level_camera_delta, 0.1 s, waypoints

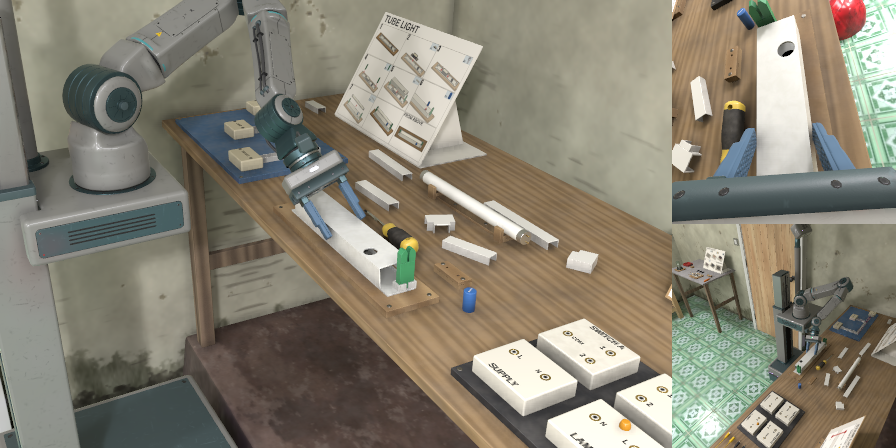R 17 621 1267, 53 72 -46, -83 33 -45, 61. Base. Camera 1528, 0 44 90, 100 -1 0

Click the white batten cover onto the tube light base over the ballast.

R501500501498500504491 B500500500
